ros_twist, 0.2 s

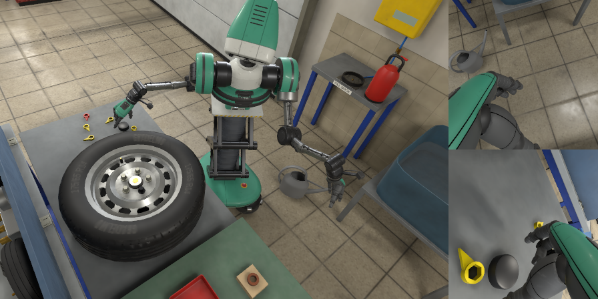R 52 -623 55, -20 -23 -95, 75 -66 0, 63, tips 15 -6 124, 16 100 125, 6 44 74, -10 40 66, -21 39 60. L 618 372 132, 55 -10 -83, 55 -70 45, 96, tips 15 12 123, 21 -106 124, 4 -106 125, -13 -107 122, -28 -104 102. Base. Camera 1251 -294 1185, -66 14 -74, 8 99 11

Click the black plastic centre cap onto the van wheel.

right_twist: {linear: {x: -0.035, y: 0.028, z: 0.002}, angular: {x: -0.21, y: 0.18, z: 0.22}}
right_gripper: {position: 0.063}
right_thumb: {thumb_x: 0.000, thumb_y: 0.000, thumb_z: 0.000}
right_index: {index_x: 0.000, index_y: 0.000, index_z: 0.000}
right_middle: {middle_x: 0.000, middle_y: 0.000, middle_z: 0.000}
right_ring: {ring_x: 0.000, ring_y: 0.000, ring_z: 0.000}
right_little: {little_x: 0.000, little_y: 0.000, little_z: 0.000}
left_twist: {linear: {x: 0.000, y: 0.000, z: 0.000}, angular: {x: 0.00, y: 0.00, z: 0.00}}
left_gripper: {position: 0.096}
left_thumb: {thumb_x: 0.000, thumb_y: 0.000, thumb_z: 0.000}
left_index: {index_x: 0.000, index_y: 0.000, index_z: 0.000}
left_middle: {middle_x: 0.000, middle_y: 0.000, middle_z: 0.000}
left_ring: {ring_x: 0.000, ring_y: 0.000, ring_z: 0.000}
left_little: {little_x: 0.000, little_y: 0.000, little_z: 0.000}
cmd_vel: {linear: {x: 0.000, y: 0.000}, angular: {z: 0.00}}
